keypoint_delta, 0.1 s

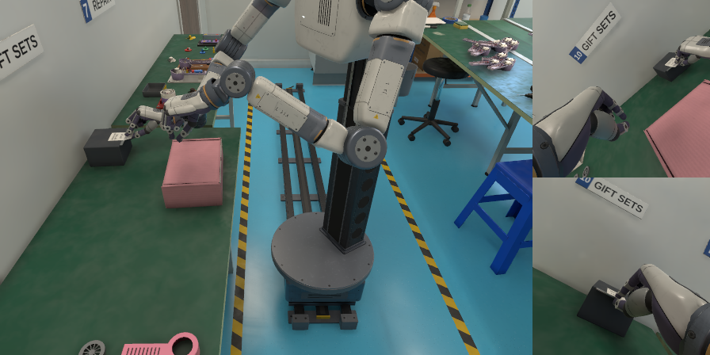R -442 589 1022, -76 60 -27, -61 -79 -5, 0, tips 15 39 124, 16 52 126, 7 43 72, -10 40 64, -21 39 58. L -222 451 773, -33 94 -4, 94 32 -8, 0, tips 15 -38 124, 16 -56 126, 6 -43 74, -10 -40 66, -21 -39 60. Camera 671, 0 60 80, 100 0 0

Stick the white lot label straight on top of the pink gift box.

R505495500500500500500500500t500505499i500496499m500500497r500500497l500500498 L488507496510502525509503526t500500500i500500500m500500500r500500500l500500500
